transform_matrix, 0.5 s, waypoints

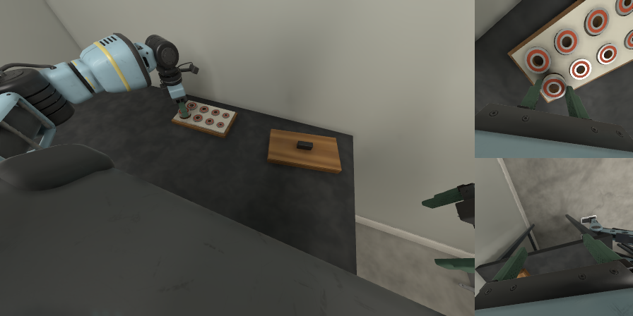R 395 -329 909, -1 0 -100, -100 0 1, 110. L 572 422 831, 0 0 -100, -67 -74 0, 46. Base. Head 23 57. Camera 192 27 1257, 50 21 -84, 39 -92 0
right matrix: -0.001 -1.000 -0.015 0.395 -1.000 0.001 -0.002 -0.329 0.002 0.015 -1.000 0.909; gripper: 0.110
left matrix: 0.738 -0.675 0.001 0.572 -0.675 -0.738 -0.003 0.422 0.003 0.001 -1.000 0.831; gripper: 0.046
base: 0.000 0.000 0.000
head: 0.400 0.999

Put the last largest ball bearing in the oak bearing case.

left matrix: 0.738 -0.674 0.001 0.572 -0.674 -0.738 -0.003 0.422 0.003 0.001 -1.000 0.822; gripper: 0.041
